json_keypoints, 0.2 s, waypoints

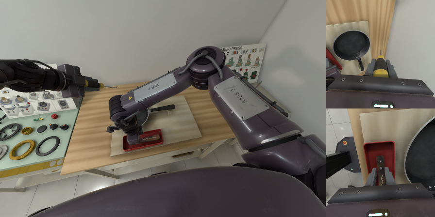R 370 84 60, 0 0 -100, 100 3 0, 24. L 550 213 307, 58 -41 -71, 77 0 63, 29. Base. Camera 128 -11 633, 59 -12 -80, -19 -98 0
{"right": {"points": [369.7, 84.1, 179.7, 347.7, 83.2, 59.8, 391.4, 84.5, 59.7]}, "left": {"points": [481.0, 262.5, 392.0, 569.2, 213.3, 322.6, 531.6, 213.5, 291.8]}, "base": [0.0, 0.0, 0.000]}

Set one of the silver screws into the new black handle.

{"right": {"points": [368.1, 83.1, 166.0, 347.4, 82.3, 45.8, 391.0, 83.9, 46.2]}, "left": {"points": [481.3, 261.7, 392.2, 558.4, 213.7, 313.1, 542.9, 213.7, 300.5]}, "base": [0.0, 0.1, 0.000]}
